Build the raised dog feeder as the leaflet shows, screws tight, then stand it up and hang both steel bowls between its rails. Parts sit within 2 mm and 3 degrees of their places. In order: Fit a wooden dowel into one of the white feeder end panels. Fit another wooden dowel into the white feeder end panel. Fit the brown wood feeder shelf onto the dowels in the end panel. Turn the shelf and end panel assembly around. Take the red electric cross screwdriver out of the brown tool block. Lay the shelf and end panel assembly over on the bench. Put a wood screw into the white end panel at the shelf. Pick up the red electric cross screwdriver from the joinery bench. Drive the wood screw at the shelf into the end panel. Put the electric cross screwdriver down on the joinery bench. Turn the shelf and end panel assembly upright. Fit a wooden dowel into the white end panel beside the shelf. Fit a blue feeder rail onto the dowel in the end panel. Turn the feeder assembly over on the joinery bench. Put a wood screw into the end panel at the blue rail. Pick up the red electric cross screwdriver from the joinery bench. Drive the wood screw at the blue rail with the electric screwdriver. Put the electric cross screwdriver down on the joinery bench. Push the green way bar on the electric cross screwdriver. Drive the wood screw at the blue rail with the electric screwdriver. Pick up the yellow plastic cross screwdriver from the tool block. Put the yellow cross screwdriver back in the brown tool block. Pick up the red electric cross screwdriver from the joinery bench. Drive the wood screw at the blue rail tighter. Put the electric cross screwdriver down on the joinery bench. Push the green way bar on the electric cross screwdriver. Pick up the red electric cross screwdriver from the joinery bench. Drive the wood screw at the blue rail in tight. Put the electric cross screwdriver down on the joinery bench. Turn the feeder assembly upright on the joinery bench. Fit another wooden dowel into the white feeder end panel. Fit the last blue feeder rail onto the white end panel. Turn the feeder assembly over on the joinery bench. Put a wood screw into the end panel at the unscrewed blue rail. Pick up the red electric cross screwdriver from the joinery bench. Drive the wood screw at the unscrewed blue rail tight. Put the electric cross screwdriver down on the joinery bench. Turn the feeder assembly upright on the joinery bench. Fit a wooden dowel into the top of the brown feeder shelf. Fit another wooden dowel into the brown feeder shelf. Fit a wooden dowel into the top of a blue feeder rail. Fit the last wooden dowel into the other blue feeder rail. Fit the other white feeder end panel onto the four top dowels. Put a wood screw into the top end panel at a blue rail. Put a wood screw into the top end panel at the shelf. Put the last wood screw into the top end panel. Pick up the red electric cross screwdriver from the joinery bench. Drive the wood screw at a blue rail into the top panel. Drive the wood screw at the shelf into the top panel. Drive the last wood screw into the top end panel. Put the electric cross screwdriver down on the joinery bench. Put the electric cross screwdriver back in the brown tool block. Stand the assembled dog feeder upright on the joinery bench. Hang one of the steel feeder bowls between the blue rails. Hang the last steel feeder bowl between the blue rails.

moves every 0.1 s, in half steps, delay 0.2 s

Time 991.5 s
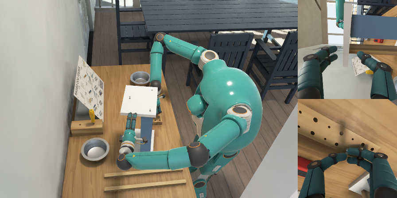C543 R517808550501600500559499419000t500490630i512508631m488506630e525703609 L487729460510501600500600499049t500533645i512467647m488468647e550701394

hold
R500496500
R500492500
R500484500
R500478500e503480500
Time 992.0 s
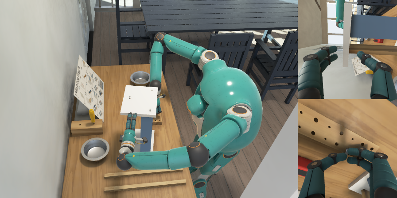C543 R517807550501600500559499419000t500490630i512508631m488506630e525703609 L487729460510501600500600499049t500533645i512467647m488468647e550701394

R500474500
R502470499
R499456498
R498444497500502500500
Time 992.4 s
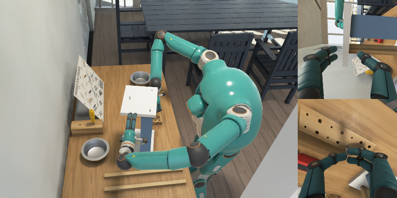C543 R517803550501600500559499419000t500490630i512508631m488506630e526700610 L487729460510501600500600499049t500533645i512467647m488468647e550701393

R494430492500504500500
R491418487500506500500e517452503
R487408482500508500500e516448495
R486404481502510499500
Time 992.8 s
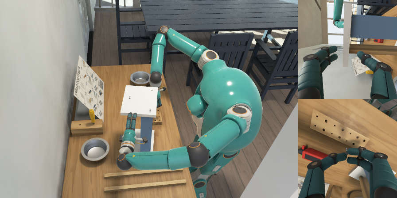C543 R516789549500600500557500418000t500490630i512508631m488506630e529693612 L487729460510501600500600499049t500533645i512467647m488468647e550701393

R484402482500510497500
R484400485499508498500
R483398487500506500500t500502499i500497498m500499499
R486400488500504500500t500503499
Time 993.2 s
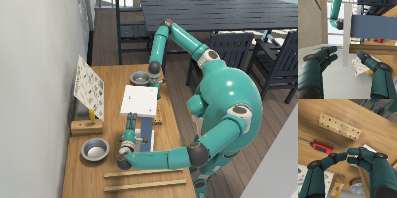C543 R513765545500600499551499414000t500490630i512508631m488506630e534681612 L487729460510501600500600499049t500533645i512467647m488468647e550701394

R485398489500504500500e520458493
R486398491i500496498m500499500
R485398489502502499500
R487404485502504499500t500501499
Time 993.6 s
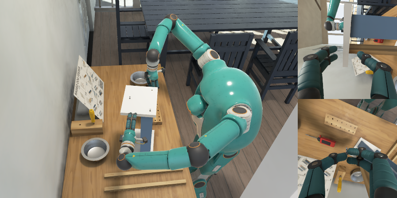C543 R510746543500600499549499413000t500491629i512508631m488505629e537674612 L487729460510501600500600499049t500533645i512467647m488468647e550701394

R490408470500506500500i500497498
R494418455500506500500
R498426437500508500500m500501500
R502432424500508500500e488462429
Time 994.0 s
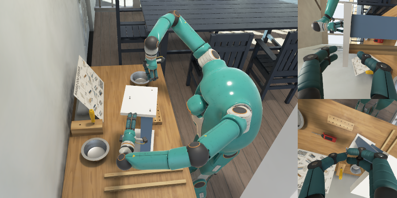C543 R508725538500600499546499411000t500491630i512508631m488505630e539667607 L487729460510501600500600499049t500533645i512467647m488468647e550701394

R504438420500508500500e490462423
R504446425500508500500e493468426
R502466439500508500500
R502492459
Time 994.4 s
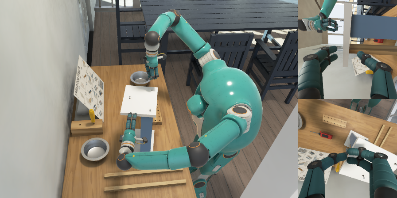C543 R508710522501600500541499409000t500491629i512508630m488505630e537659593 L487729460510501600500600499049t500533645i512467647m488468647e550701394

R502510479
R500520493
R500516500
R500508500498502501500
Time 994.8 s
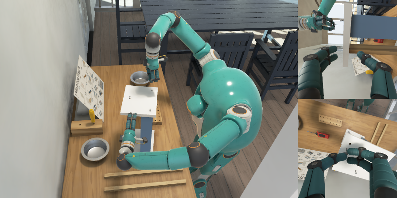C543 R509709514501600500538500408000t500491629i512508630m488506630e535657584 L487729460510501600500600499049t500533645i512467647m488468647e550701393

hold
R498500501500500500500
R498500501
hold
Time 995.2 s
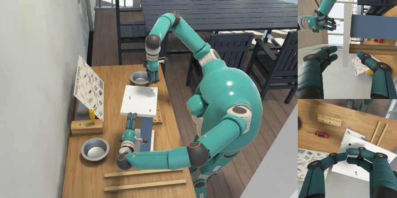C543 R509711514500600499537499407000t500491629i512508630m488506630e535657584 L487729460510501600500600499049t500533645i512467647m488468647e550701393

hold
hold
R502504499
R502510496502500499500
R502518493502500496500
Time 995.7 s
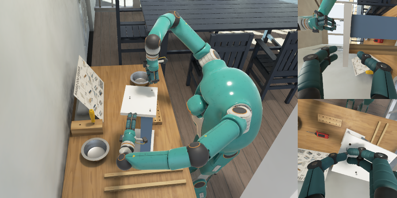C543 R509711514500600499538499407000t500491629i512508630m488506630e535657584 L487729460510501600500600499049t500533645i512467647m488468647e550701393

R501520492
R501522492502500496500
R501520492501500494500
R501516494
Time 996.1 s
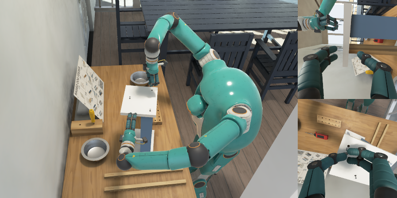C543 R509715512502600501538500407000t500491629i512508630m488506630e534658583 L487729460510501600500600499049t500533645i512467647m488468647e550701393

R500508497
R500504500
hold
R500500500
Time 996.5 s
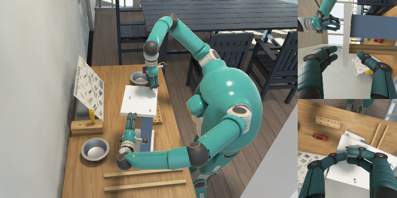C543 R509717511505600501538499407000t500491629i512508630m488506630e532660582 L487729460510501600500600499049t500533645i512467647m488468647e550701393

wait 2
R500502500
hold
R500504500
R499506498
R497508500
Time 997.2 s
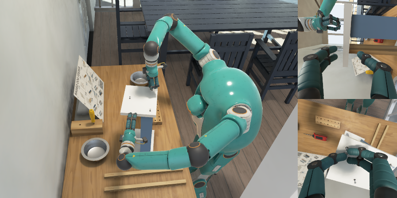C543 R509718511505600501538499407000t500491629i512508630m488506630e532660582 L487729460510501600500600499049t500533645i512467647m488468647e550701393

R497506500
R500506500
R500506500
R500506500
